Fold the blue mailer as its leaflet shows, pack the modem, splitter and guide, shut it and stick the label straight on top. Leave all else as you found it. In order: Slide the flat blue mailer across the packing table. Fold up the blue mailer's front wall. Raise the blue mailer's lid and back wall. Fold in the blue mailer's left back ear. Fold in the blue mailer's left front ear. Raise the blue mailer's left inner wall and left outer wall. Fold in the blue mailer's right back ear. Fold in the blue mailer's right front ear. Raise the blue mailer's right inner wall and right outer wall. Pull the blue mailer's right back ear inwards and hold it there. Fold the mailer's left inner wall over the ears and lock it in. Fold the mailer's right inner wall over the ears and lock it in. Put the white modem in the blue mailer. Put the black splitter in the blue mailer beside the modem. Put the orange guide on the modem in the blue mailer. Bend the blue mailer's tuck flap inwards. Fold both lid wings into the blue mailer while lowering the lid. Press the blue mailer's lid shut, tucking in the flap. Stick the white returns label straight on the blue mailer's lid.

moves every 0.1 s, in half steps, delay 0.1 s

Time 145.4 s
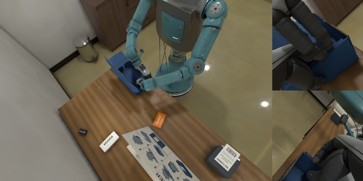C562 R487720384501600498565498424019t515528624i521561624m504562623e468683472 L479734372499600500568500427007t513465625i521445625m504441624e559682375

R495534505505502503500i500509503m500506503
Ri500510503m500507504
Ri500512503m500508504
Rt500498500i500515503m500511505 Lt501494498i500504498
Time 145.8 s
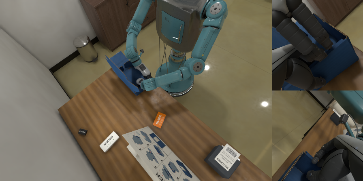C562 R487721384501600497564498423019t515528625i521560624m504563623e468683472 L479734372499600499568500427007t512465625i521445625m504441624e559682375

Rt500492500i500523502m501518504 Lt501498499i500501499
Rt500487500i500530501m501524504 Lt500501500i500499500
Ri500529499m501524502 Li500497501m500498500
Ri499519498m500518501 Lt501499500m500497500
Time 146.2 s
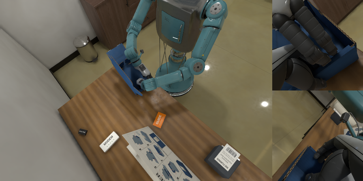C562 R486723385500600498564499423048t515518625i521583626m505579626e468683472 L479734372500600500568500427013t511469625i521444625m504440624e559682374

Ri500507499 Lt501498500i500498500m500498500
Ri500501500m499509500 Lt502503499i500494500m500495500
Ri500492501m499505500 Lt504508498i500488500m500487500
Ri500488501m499502500 Lt505515498i500484501m500482501
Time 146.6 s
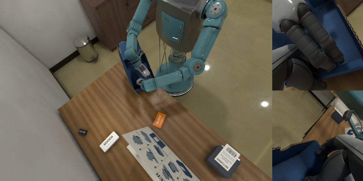C562 R486724385500600499564499423061t515514624i521593625m505588626e468684473 L479734372499600500568501427021t512473625i521439625m504434624e559682374

Ri500489500m499499500 Lt504520498i500482501m500482501
Rm499497500 Lt502520499i500482500m500483501
Ri500497500m499495500 Lt500516500i500482499m500484500
Rm500494500 Lt499513501i500482500m500483500
